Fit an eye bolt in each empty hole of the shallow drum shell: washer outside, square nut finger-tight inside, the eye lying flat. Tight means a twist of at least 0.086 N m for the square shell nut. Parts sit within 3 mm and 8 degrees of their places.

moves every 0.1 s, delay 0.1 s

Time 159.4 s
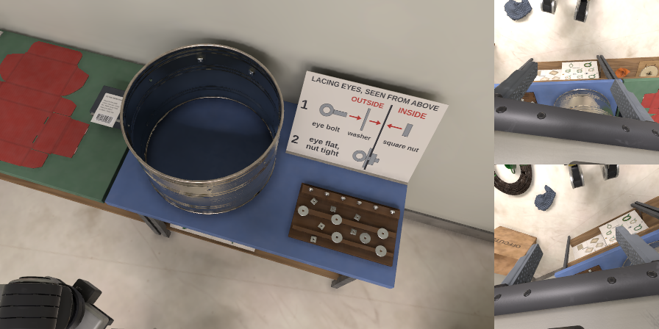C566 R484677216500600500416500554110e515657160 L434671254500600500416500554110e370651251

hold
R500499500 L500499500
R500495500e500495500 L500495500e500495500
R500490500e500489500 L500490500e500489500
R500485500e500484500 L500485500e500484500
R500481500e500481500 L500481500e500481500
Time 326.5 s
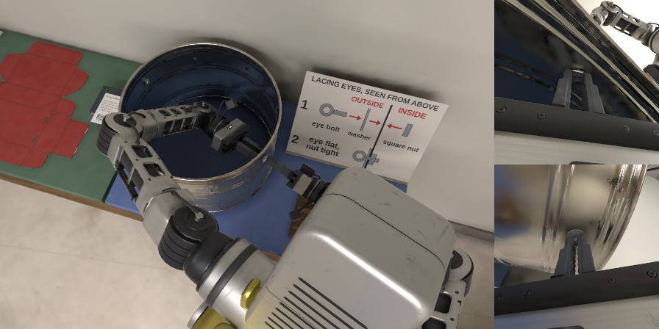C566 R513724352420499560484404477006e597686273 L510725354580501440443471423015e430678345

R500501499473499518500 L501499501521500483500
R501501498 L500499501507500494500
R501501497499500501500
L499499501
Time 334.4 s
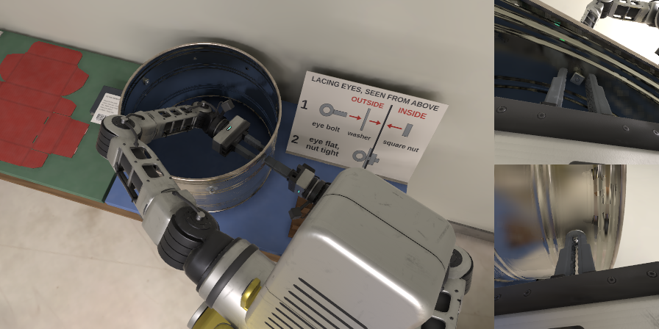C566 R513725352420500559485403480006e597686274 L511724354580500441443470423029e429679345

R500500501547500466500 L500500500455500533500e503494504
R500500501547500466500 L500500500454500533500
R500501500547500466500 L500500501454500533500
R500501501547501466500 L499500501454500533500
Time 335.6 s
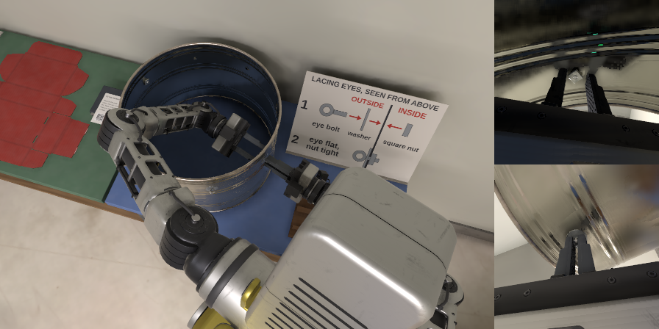C566 R513725352419500559486597481006e597703264 L511724354581500441557474578029e431676347

R500500500547500467500 L500500500454500533500e503494503
R499500500547500467500 L500500500454500533500
R500500500544500469500 L500500501457500531500
R500500500527500481500 L499501500473500519500
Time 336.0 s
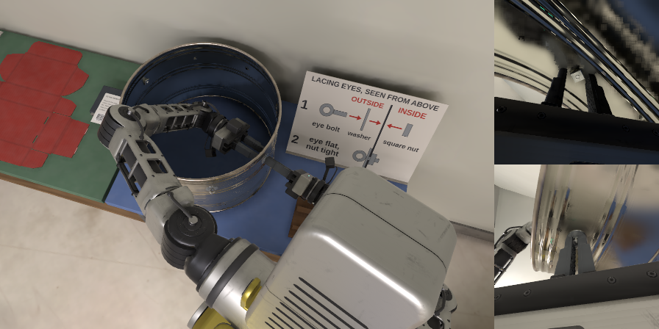C566 R513725352420500560535580548006e595708261 L511724354581500441549556567029e432674348

R499500500509500494500 L500500500491500507500
hold
hold
hold
L499500500500500499471
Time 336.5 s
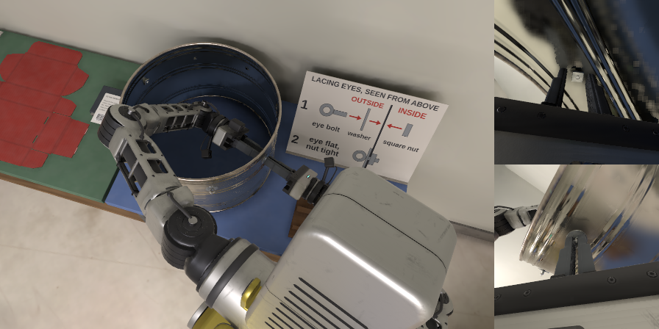C566 R513725352420500560544568559006e594710260 L511724354581500441541571557029e432674348

hold
L500500500
hold
R500500501497500502500 L500500500503500498500
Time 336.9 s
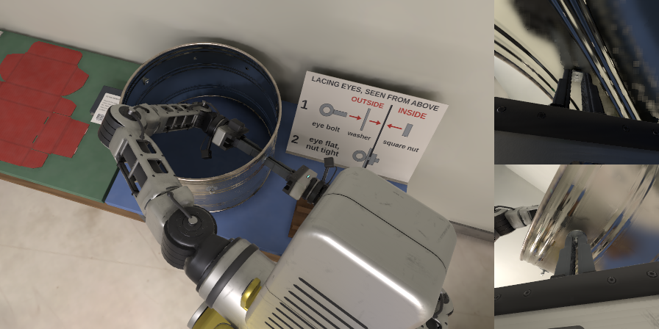C566 R513725352420499559543568559006e594710260 L510724354581500441542571557015e432674348

R500500501480500514500 L500500500519500486500
R500500500462500527500 L500500500537500474500
R500500500454500532500 L500500500545500468500
R500500500453500533500 L500500500546500467500
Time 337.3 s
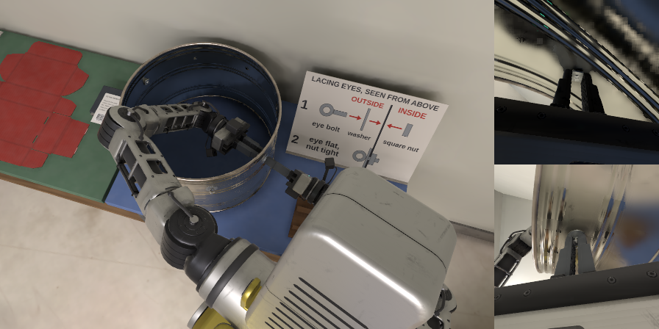C566 R513725352420500559520594528006e595708261 L511724354581500441556532576015e432675347

R500500500453500533500e505486509 L500500500546500467500
R499500500453500533500 L500500500546500467500e500500500
R499500500453500533500 L501500501546499467500
R499500500453500534500 L501500501546499467500
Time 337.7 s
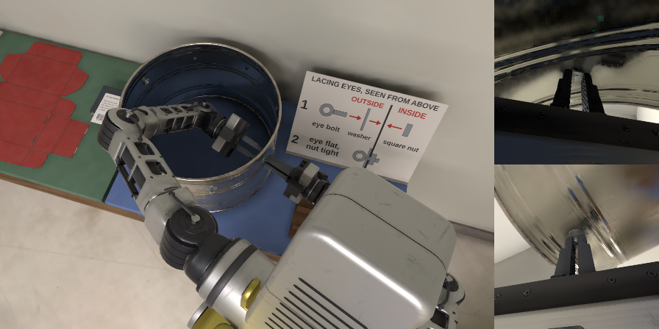C566 R513724352420500560464580452006e597701265 L510724354580500440548440564015e431676347

R499501500453500534500 L501500501546499467500
R499501500453499533500 L501500501546499467500
R499500499453499533500 L501499502545499466500
R499501499453500533500e500484510 L502499502545500466500
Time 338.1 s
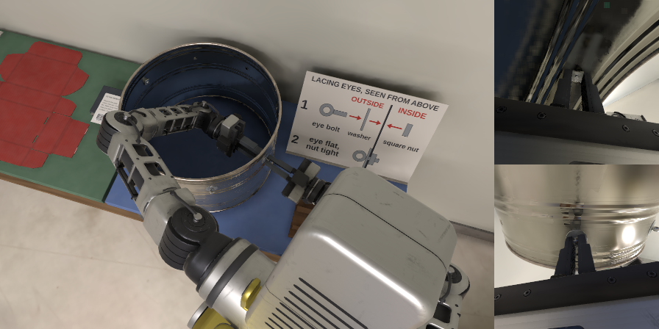C566 R513724353420500559441516421006e598697267 L510724354580500440511402514015e430677346

R499501499453500533500 L502499502546499467500
R499501499453499534500 L502498502546499466500e499500499
R499501499453499534500 L502498502546499466500
R499502499453499533500 L502498502546500466500
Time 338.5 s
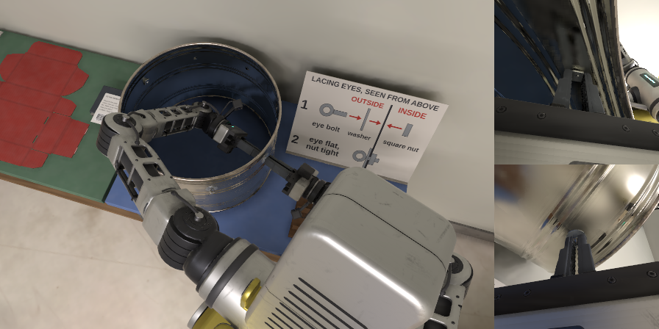C566 R513724353420499560456433440006e598690271 L510725354580501440462423449015e430678345

R499502499453499533500 L501498501545500466500
R499502499456499531500 L501498501542500468500
R499502499472499519500e497491506 L501498501526500480500
L501498501509500492500e501499501
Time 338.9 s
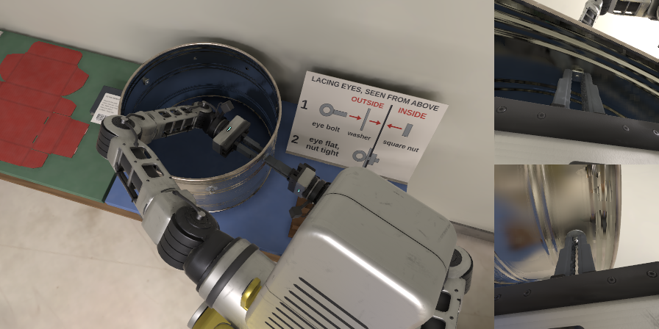C566 R513724353420499560499400497006e597686274 L511725354580501440441490420015e429679345

hold
hold
L500498500499500500514
hold
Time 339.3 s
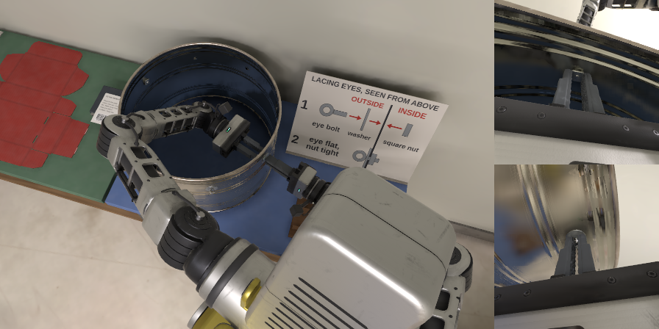C566 R513724353420499560501400500006e596684275 L511725354580501440440495420015e429679345

hold
hold
R500500500500500500500
hold
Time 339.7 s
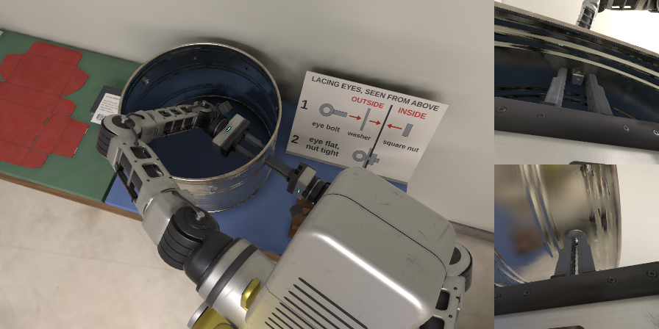C566 R513725352420500559500400500006e596684275 L511724354580500440440494420029e429679345

R500500500503500498500 L500501500497500502500
R500500500520500486500 L500500500481500514500
R500500500538500473500 L500500500463500526500
R500500500546500467500e503510494 L500500500456500532500
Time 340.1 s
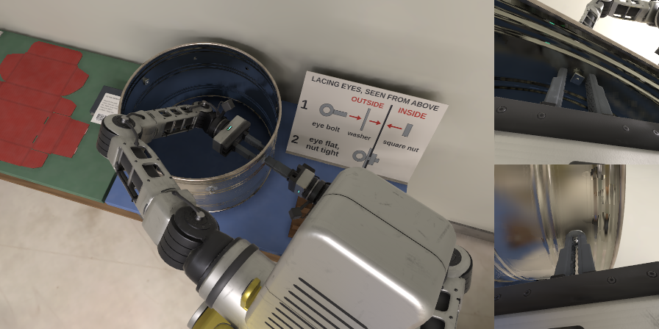C566 R513725352419500559480406472006e597687273 L511724354580500440445460426029e430679345

R500500501547500466500 L500500500455500533500
R500500501547500466500 L500500500454499533500
R500500500547501466500 L500500500454499533500
R500500500547501467500e502513493 L499500501454500533500e503495503
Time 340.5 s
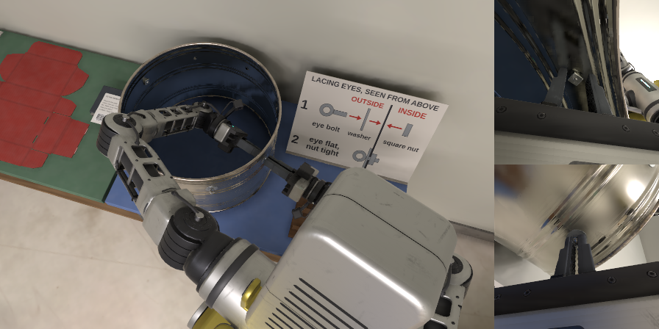C566 R513724352420500559444468424006e598692270 L511724354581500441482405476029e430678345

R500501500547500467500 L500500501454500533500
R500501501547500466500 L501500500454500533500
R500501501546501466500 L500501499454500533500
R500501501546501466500 L499500500454500533500
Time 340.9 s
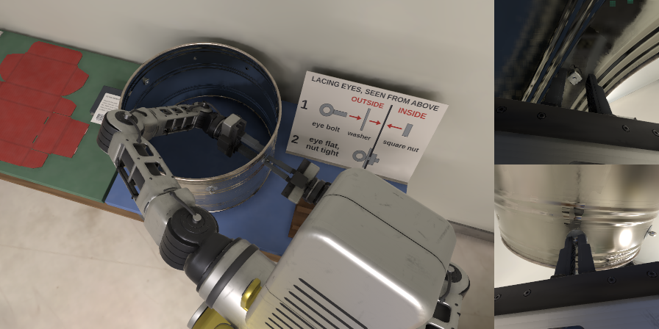C566 R513725352420500559449552432006e598698267 L511724354581500441531415543029e431676346

R500500500547500466500 L500500501454500533500
R500500500547500466500 L500500501454500533500
R500500500547500467500 L500500500454500533500e503496503
R500500500547500467500 L500500500454500533500
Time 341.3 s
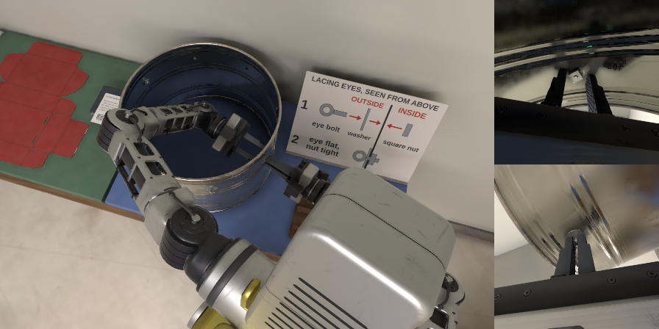C566 R513725352419500559486597481006e597702264 L511724354581500441557474578029e431676347

R500500500547500467500 L500500500454500533500
R500500500547500467500 L500500500454500533500
R500500500544500469500e496509495 L500500500458500530500
R500500500527501481500 L500500500474500519500
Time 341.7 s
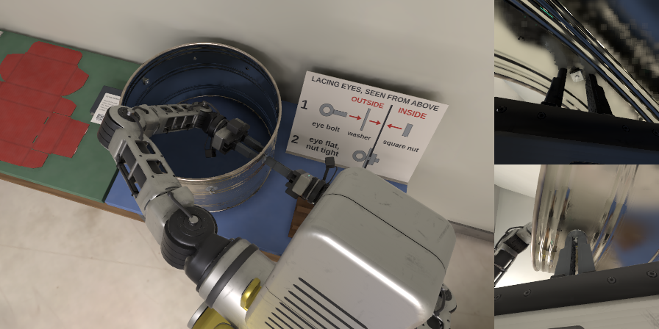C566 R513725352419500559539575554006e595709260 L511724354581500441546563563029e432674348

R499500500509500493500 L500500500490500507500
R499500500501500499500
hold
L500500500501500500470
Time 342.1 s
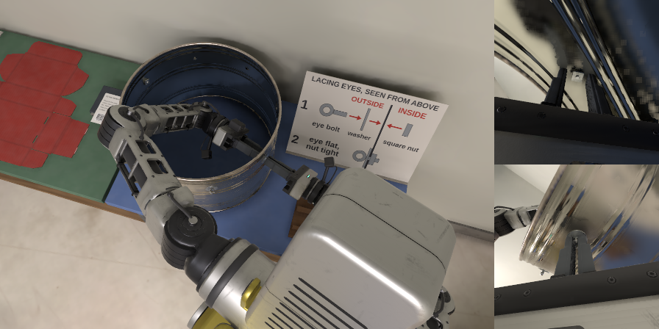C566 R513725352420500560544568559006e595709260 L511724354581500441541571557029e432674348

hold
hold
hold
hold
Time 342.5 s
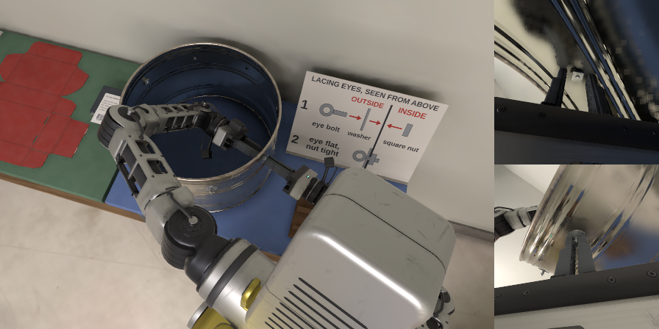C566 R513725352420500560544568559006e595709260 L511724354581500441541571557029e432674348

R500500500
R500500500497500502500 L499500500502500498500
R500500500480500514500 L499500500513501490500
R500500500462500527500 L500500500525501482500
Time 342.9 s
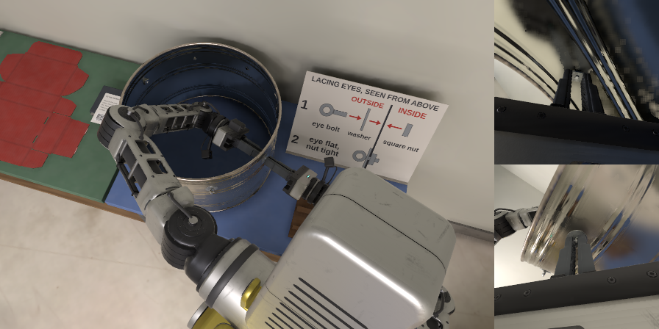C566 R513725352420500559541573555006e595709260 L511724354581500441544567560015e432674348

R500500500455500533500 L500500500530500478500
R500500500454499533500 L500500500530500478500e500499500
R500500500453499533500 L499500500530500478500
R500500500453500533500 L500500501531500478500
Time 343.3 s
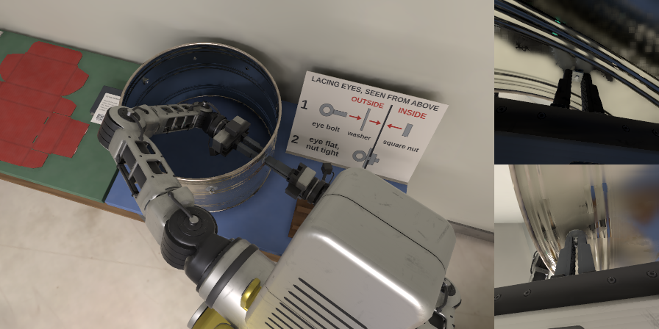C566 R513725352420500559495600493006e596705263 L511724354580500441558518579015e432675347

R500500500453500533500e503485509 L500500501531500478500
R500500500453499534500 L500500501531500477500
R499500500453499534500 L500500501531500477500
R499501500453499533500 L500500501531499478500
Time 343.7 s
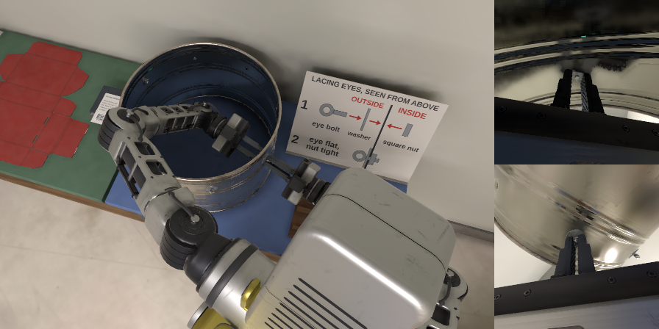C566 R513725353420499559451556434006e598699266 L511724354580500440555461574015e432676347

R499500499453499533500 L500500501531499478500
R499501499453500533500e500484509 L500500502531500477500
R499501499453500533500 L500500502531500477500
R499501499453499534500 L500499502531499478500
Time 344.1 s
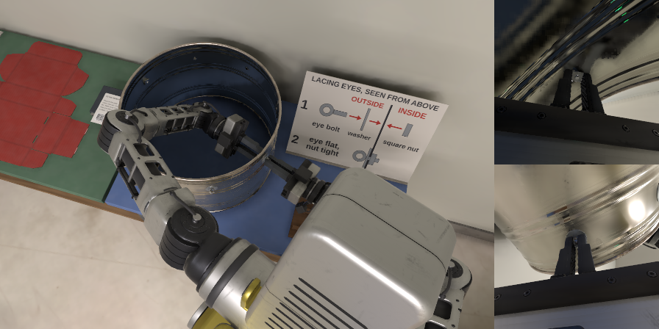C566 R513724353420500560442472423006e598693269 L511724353580500440533417544015e431677346

R499501499453499534500 L501499502531499478500
R499501499453499533500 L501499502531499477500
R499501499453499533500e496484509 L501499502531499477500e501499501
R499501499456499531500 L501499502531499477500
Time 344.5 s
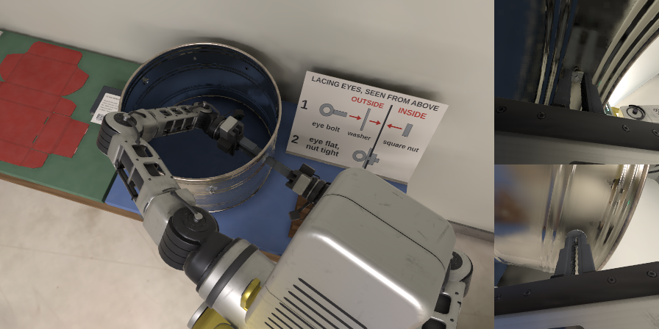C566 R513724353420499560477408468006e597688273 L511724353580500440501400500015e430678346

R499501499472499519500 L501498502535500474500
R499501499490499507500 L501499502539500471500
L501498502541499470500
L501498502541499469500
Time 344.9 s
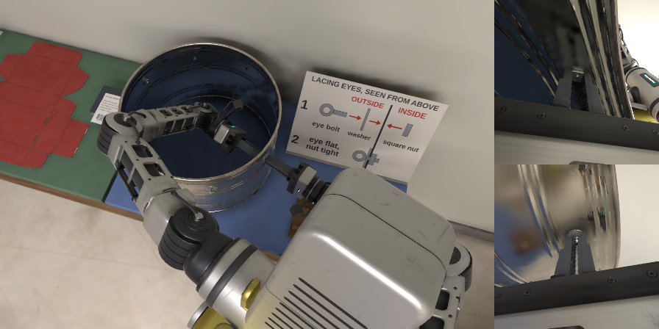C566 R513724353420499560501400501006e596684275 L511725353580501440463422450015e430678346

L500498502541500469500
L500498501542500469500
L500498501542500469500
L500498501541500470500e500500500
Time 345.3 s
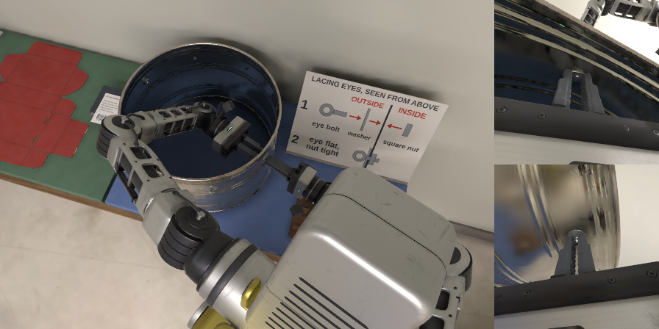C566 R513724353420499560501400501006e596684275 L511725354580501441441488420015e429679345

L500498500537500473500
L500498500531500476500
L500499500524501481500
L501499500518501487500
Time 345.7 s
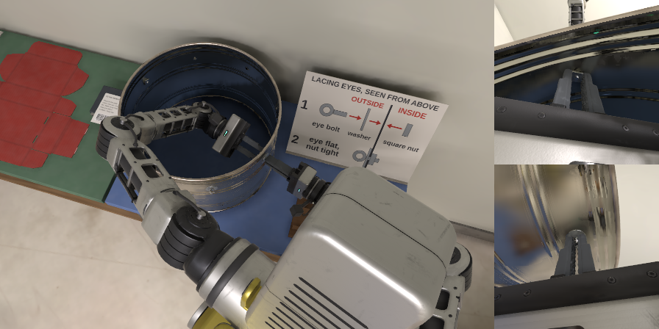C566 R513724353420499560501400501006e596684275 L511724354580500441449551431016e429680344

L501499500511500492500
L501500500
hold
hold
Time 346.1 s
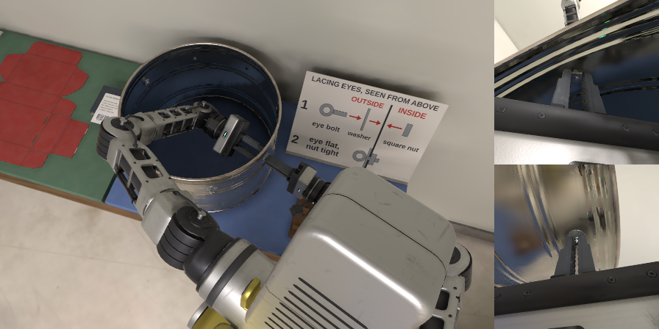C566 R513724353420499560501400500006e596684275 L511724354580500440452560436017e429680344

L501500500501500499527
hold
hold
hold
hold
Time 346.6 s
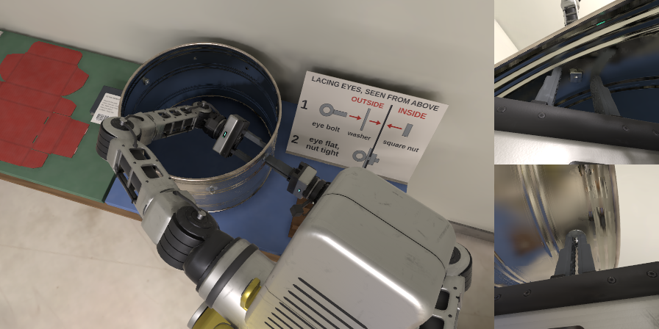C566 R513724353420499560501400500006e596684275 L511724354580500440453561436044e429680344

hold
R500500500
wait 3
R500500500500500500524 L498499502
L494499505500500501500
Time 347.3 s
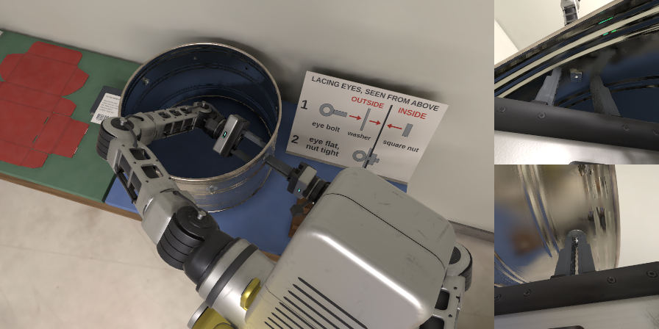C566 R513724353420499560501400500006e596684275 L511724354580500440453561437044e429680344

L489497508498499505500
L486491510494499510500
R500501498 L487481509489498519500
R500502497503500498500 L490472507484496527500
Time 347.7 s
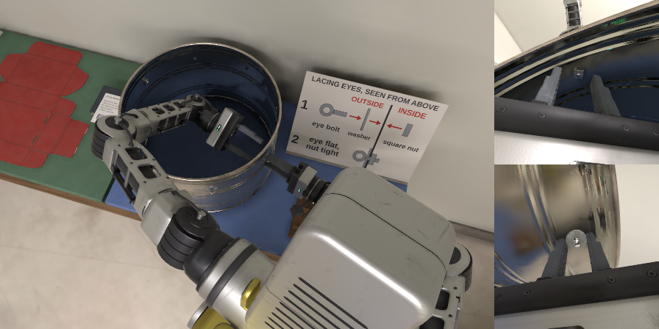C566 R513724353420499560501400501030e596684275 L506721358581506441447552433044e427677343

R500501498515500489500 L493466505481494533500
R500500499528500479500 L494463504479492536500
R500500500535500475500 L492463504479488538500
R500500500537500474500e502508495 L488466504479485538500
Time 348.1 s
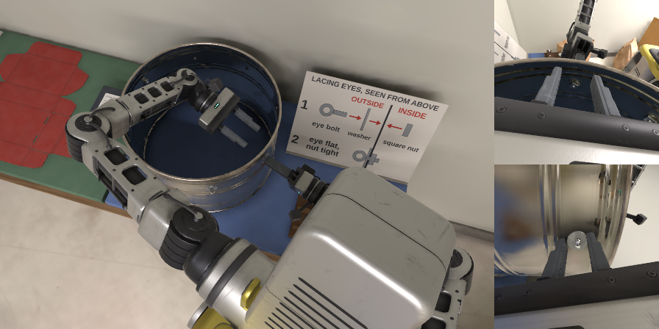C566 R513725352420500559475409466030e597687273 L502704360576534445444493417044e417664336

R500499500537501473500 L479475502479482537500
R500500500537501473500 L469486500480479537500
R500500500537500473500 L460495499481476536500
R500500500537500473500e501508495 L454501498483474535500
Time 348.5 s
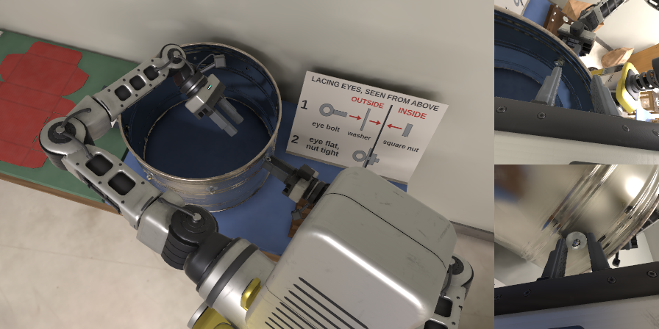C566 R513725352420500560448450430030e598691270 L492697361567558453481452414044e413658331

R500500500537501473500 L451503497485472533500e487480473
R500500500537501474500 L451503498487469532500e489479472
R501500500537500474500 L452503498489467531500
R501500500537500473500 L451503498491466529500
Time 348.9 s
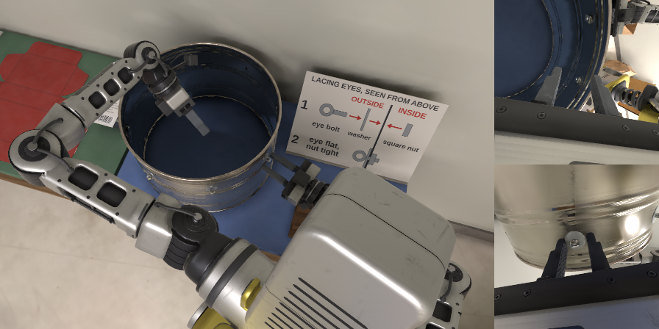C566 R513725352420499560441518421030e598696268 L470698360551579465545442433044e407649319

R500500500537501473500 L451502498493464527500
R499500500537501474500 L451501498495463526500
R500500500536500474500 L451501498497461525500
R501500500536500473500 L451501499500460523500
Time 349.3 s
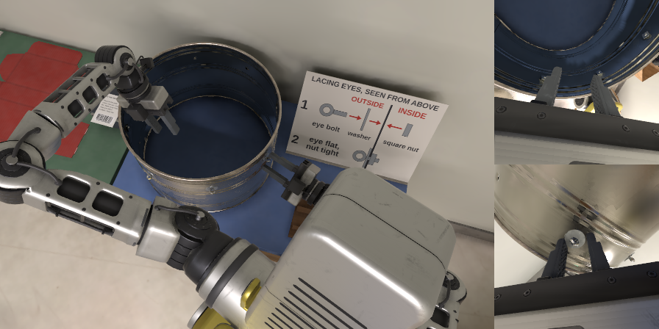C566 R513725352420499560461577449030e598701265 L448699359530593480591466477044e406635306

R500500500537501473500e498507495 L451501499503461521500e510473475
R499500500535501475500 L453502498505462519500
R499500500523500483500 L462508498505468514500
R499501500508499493500 L473515499504477510500
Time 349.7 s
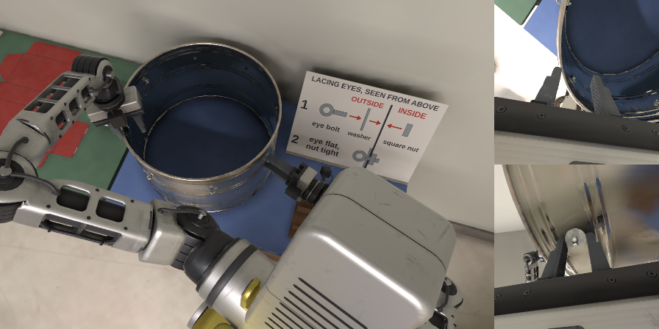C566 R513725352420499560497600497030e597704263 L428700359507600496594495533044e410623295

R499500500 L485522500502487506500
L494525500
L499521500
L500514500
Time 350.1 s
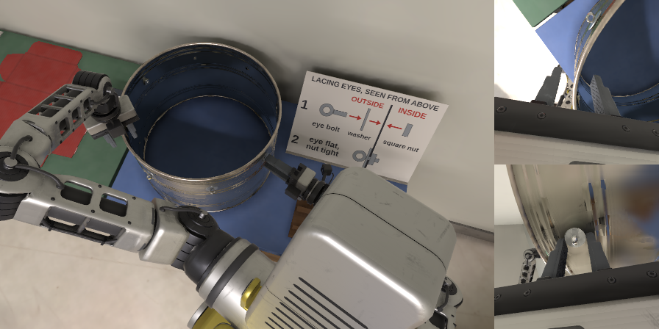C566 R512725352420500559500600500030e597704263 L422710359500600499588500548044e412621296

L500507500
hold
hold
R500500500500500500470 L500500500500500500460
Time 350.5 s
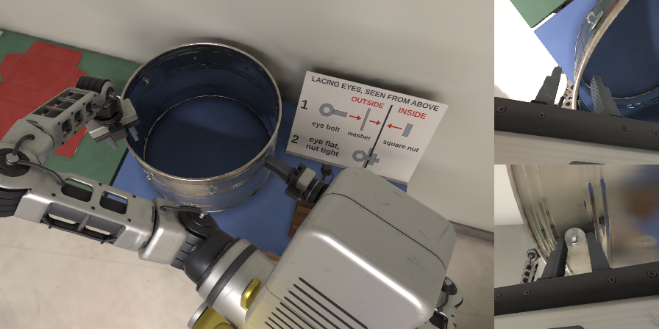C566 R513725352420500559500600500030e597704263 L422712359500600500588500548044e412622297

L500500500500499500460
L500500500500499500473
hold
L499500500500502500500
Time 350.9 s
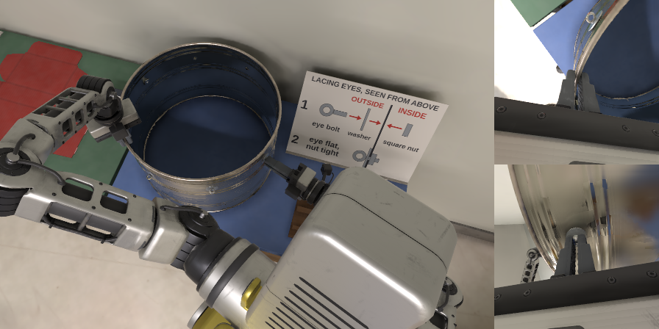C566 R513724352419499559499600500006e597704263 L422712359501600500587500550007e412621297

R496502495 L496500505500505500500
R491502488 L493500512500509501500
R484502480500501499500 L490500521501514501500
R479502475 L489500529501518500500
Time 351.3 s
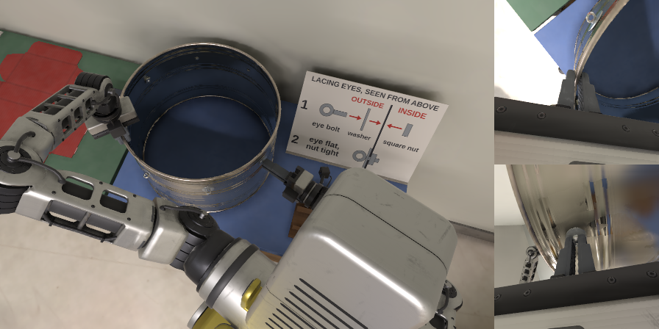C566 R510724349421500561500600500006e597705262 L420712362500600499590501544008e411623299

R475502473500500500500 L490499533501520499500
R472502474 L492499534501520500500
R470502475499499499500 L494499533501520500500
R469502477 L497498533502520500500
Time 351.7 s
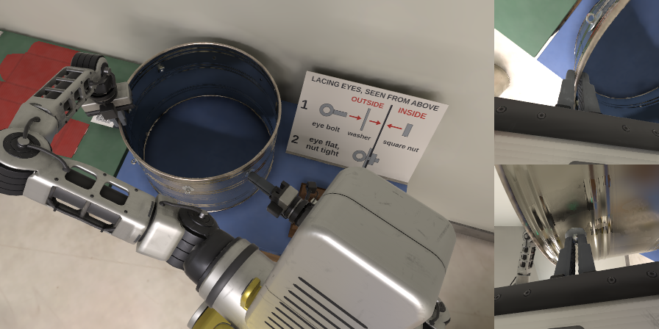C566 R500724340422500563500600500006e594715255 L416712375500600498598500519008e410630308

R467502480500499501500 L499498533501520500500
R465502482500500501500 L501498533501520500500
R464502483 L504498532501520500500
R464502485500499500500 L507498531501519500500
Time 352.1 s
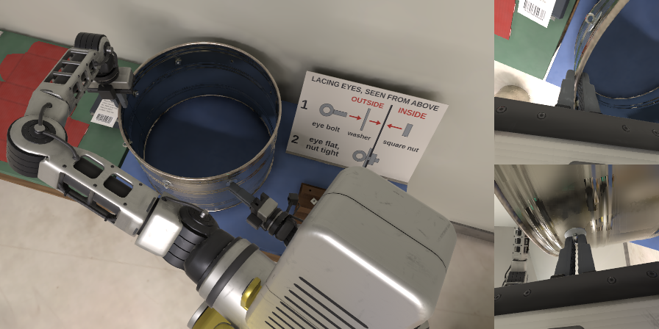C566 R487724333424500565500600500006e585722250 L416712390500600499600500492008e410638319

R469502489 L507498525500516500500
R475502492499498499500 L506498518500513499500
R485501496 L504498509500508499500
hold
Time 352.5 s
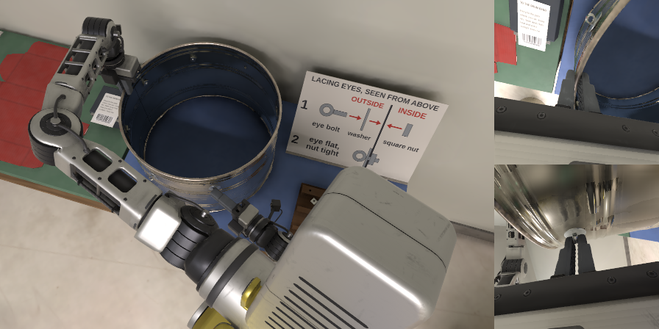C566 R477724330424500565500600500006e575728248 L418712399500600499596500474007e413647328

hold
R496502499 L502498499
hold
R497502499500499500514 L502498499500503500535
hold
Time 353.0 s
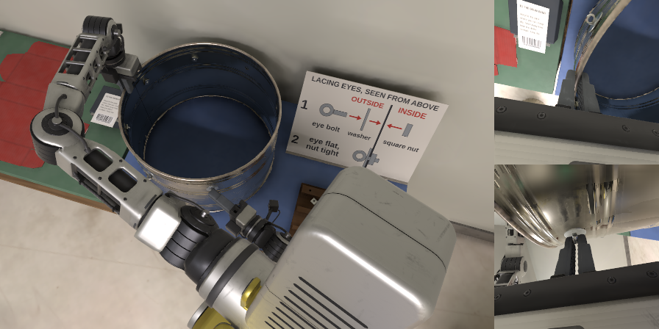C566 R476724329424499565500600500006e574728248 L418712400500600499596500473007e413648329

hold
hold
R500500500
R502500497 L500495500
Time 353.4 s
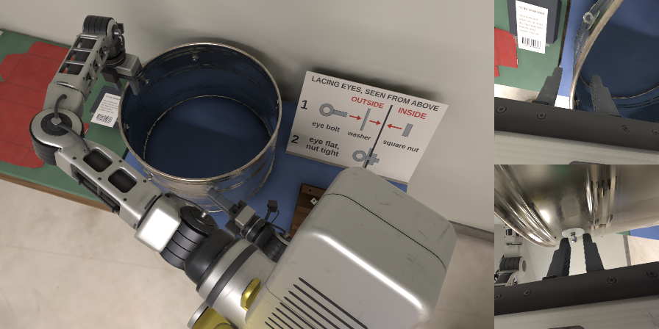C566 R475725329423500564500600500020e574728248 L419712400500600499596500471042e413648329

R504499493500500499500 L501488499
R508497490505499498500 L503480498501501500500e498497496
R512494491511498496500 L507474497501502499500
R516489497521496492500 L518476493501506498500
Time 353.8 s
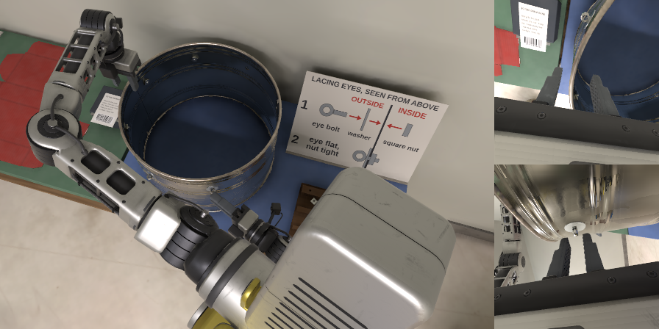C566 R478724326423498564502600505020e576728246 L420705399500600500595500470042e413647328

R518485503531492488500 L530484487502512498500
R519489505536488484500 L541492483504516498500
R518496503537485480500 L549498479504519497500
R520507500534483476500 L553501478504520497500
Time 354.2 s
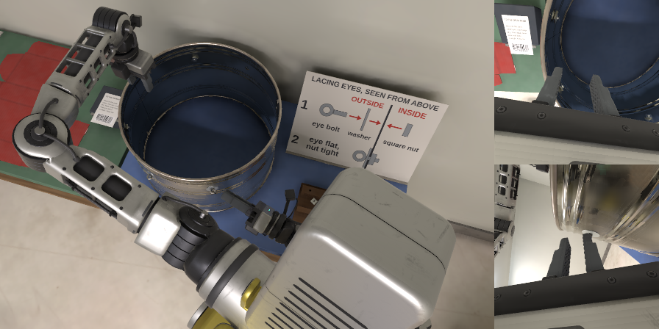C566 R486719327413489549518584551020e586722251 L434699393503600505588499452042e411642322

R523518499529482472500e527453530 L554502478505520497500
R528527499524482470500e524448529 L555502477505521497500
R533532500520482469500e518449525 L554501477505521497500
R539534503515484468500e513450521 L554501478506520498500
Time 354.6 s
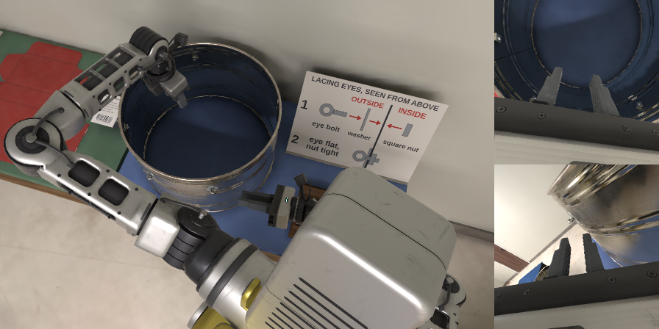C566 R499730326404520520526540588020e600697266 L461700381510599510565501424042e410641319

R545534506511486467500 L555501478507520498500
R552532508507489468500 L555502478506520498500e505519519
R557529509505491468500 L554502478506520499500e508528526
R560524510503493469500 L554501478507520499500e514537532
